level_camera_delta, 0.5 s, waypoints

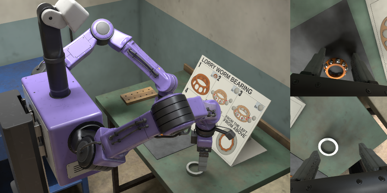R 199 948 1005, 0 100 0, -11 0 -99, 90. L 81 1027 1319, 0 100 0, 99 0 -12, 59. Base. Camera 1911, 0 56 83, 100 1 0

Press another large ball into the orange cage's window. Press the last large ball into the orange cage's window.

R498505506 L500490500500500500528 B500500500
